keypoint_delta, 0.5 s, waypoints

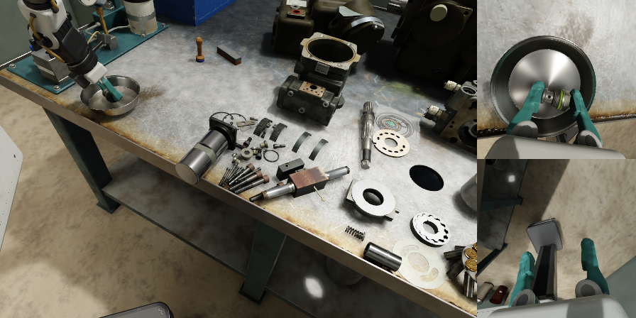R 113 202 -133, 0 100 0, 27 0 -96, 72. L -309 482 622, 32 93 17, 75 -14 -64, 38. Camera 530, 4 76 64, 100 -5 0

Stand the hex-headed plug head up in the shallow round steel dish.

R500500500500500500500500500 L512511498491501523497499499
